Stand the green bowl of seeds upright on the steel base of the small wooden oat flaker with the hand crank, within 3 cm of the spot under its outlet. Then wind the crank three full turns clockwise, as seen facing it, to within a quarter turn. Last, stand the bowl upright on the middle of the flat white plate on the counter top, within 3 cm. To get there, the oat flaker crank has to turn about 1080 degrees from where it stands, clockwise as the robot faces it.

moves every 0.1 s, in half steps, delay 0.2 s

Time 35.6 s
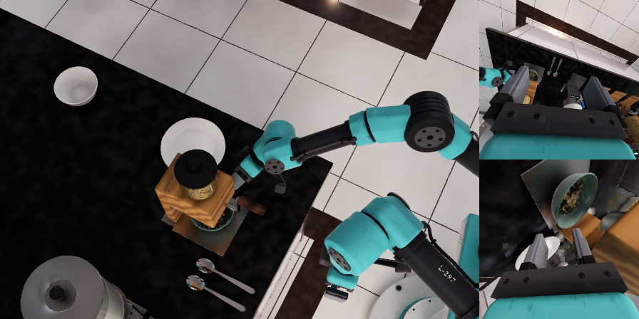C566 R483883400440576476460445427044 L540790312500600500468500405094

R489514498
hold
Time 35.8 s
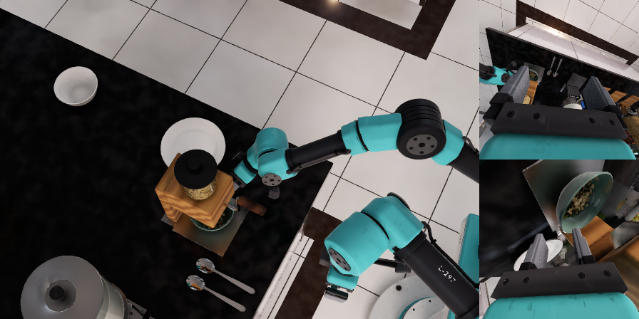C566 R480888400442579481458451424044 L540790312500600500468500405094

hold
hold
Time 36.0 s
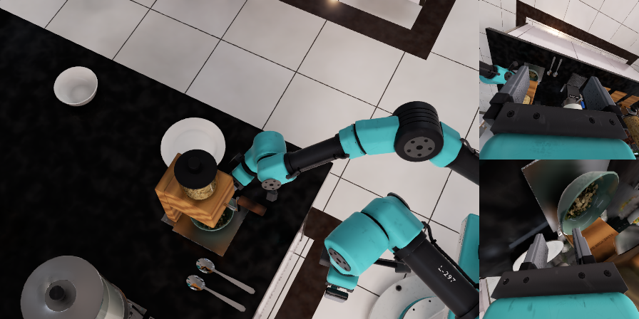C566 R479889400442580483457453423044 L540790312500600500468500405094

R494510498
R485524495
R475540492
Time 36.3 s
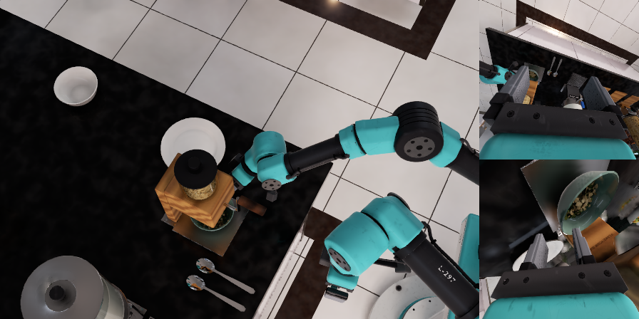C566 R479889400442580483457453423044 L540790312500600500468500405094

R471546488
R474542488
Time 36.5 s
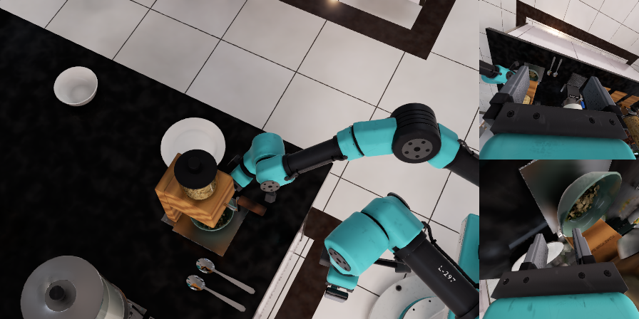C566 R477891399442580483457453423044 L540790312500600500468500405094

R482528493
R490514496
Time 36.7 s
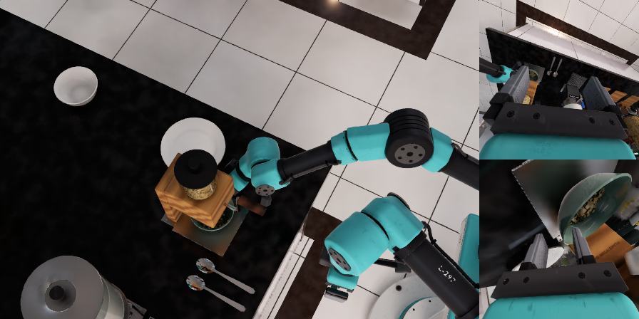C566 R474896398442580483457453423044 L540790312500600500468500405094

hold
R500500500
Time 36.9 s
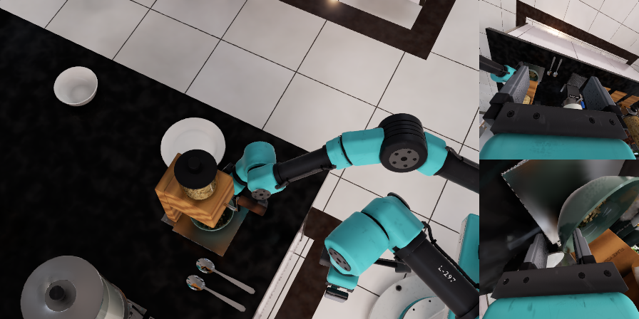C566 R472900397442580483457453423044 L540790312500600500468500405094

R500502500500500500460
R500500500500500500460
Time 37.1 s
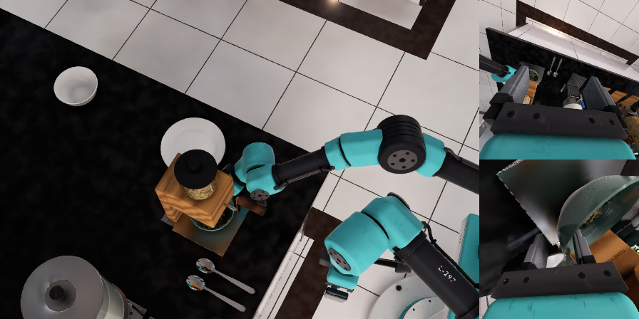C566 R471900397442580483457453423044 L540790312500600500468500405094

R500500500501500498460
hold
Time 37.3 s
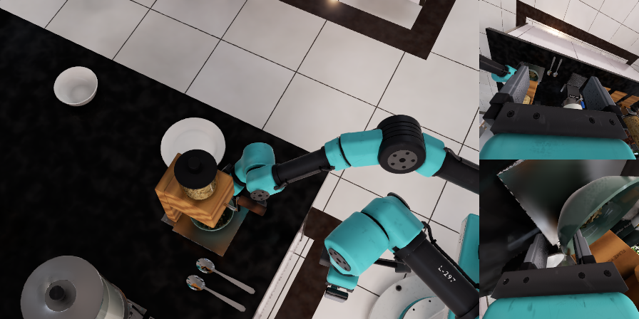C566 R471900397442580483457453423041 L540790312500600500468500405094

hold
hold
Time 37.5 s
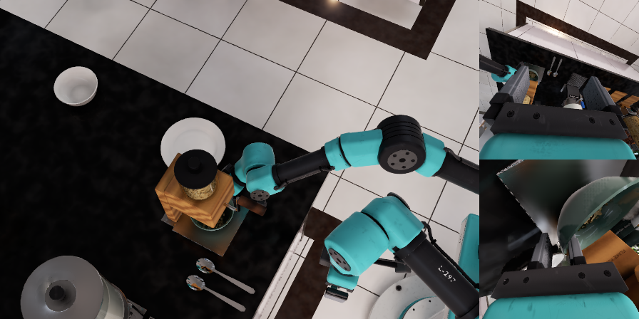C566 R471900397442580484457453423023 L540790312500600500468500405094

hold
R500498500499500502500
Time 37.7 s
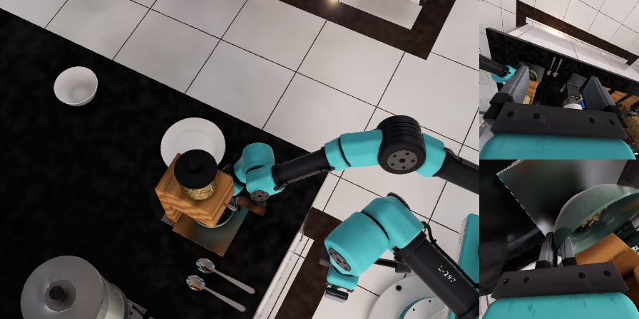C566 R471900397442580484457454423011 L540790312500600500468500405094

hold
R500498500
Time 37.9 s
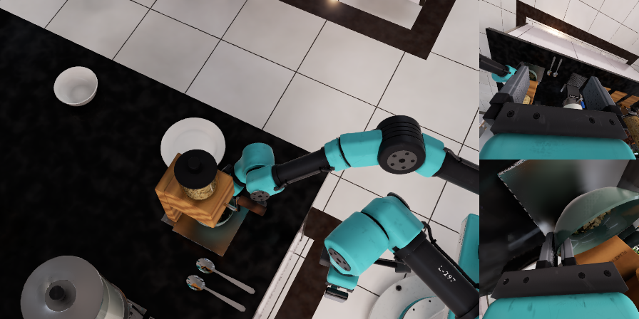C566 R471900397443580484457454423010 L540790312500600500468500405094

hold
hold
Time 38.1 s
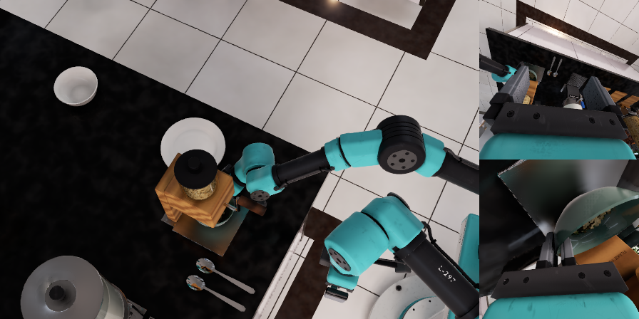C566 R471900397442580484457453423010 L540790312500600500468500405094

hold
hold
